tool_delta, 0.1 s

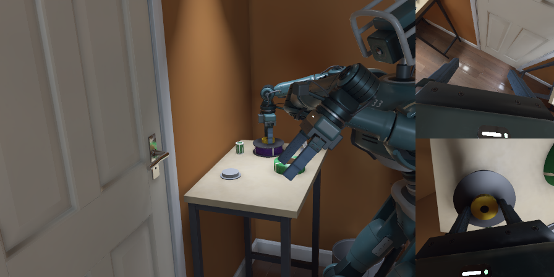R 231 655 1876, -1 100 -2, 6 -1 -100, 65. L 139 348 828, -66 75 -6, 7 14 99, 110. Base. Camera 719, -2 32 95, 100 6 0

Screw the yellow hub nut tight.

R500500500500500499507 L500500500 B500500500
